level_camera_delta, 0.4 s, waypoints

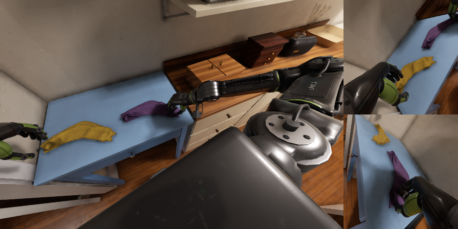R 19 492 339, -13 99 6, -92 -14 36, 22, tips 15 28 125, 21 66 126, 4 64 126, -13 63 121, -28 67 109. L -427 355 113, -1 100 0, -1 0 -100, 41, tips 15 -19 124, 21 -75 125, 4 -74 125, -13 -75 122, -28 -77 109. Base. Camera 641, 0 84 55, 100 0 0

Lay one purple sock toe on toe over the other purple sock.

R496500502505500513484t500508500i500490500m500490500r500492500l500491500 L499500500t500501500i500500500m500500500r500500500l500499500 B501500500
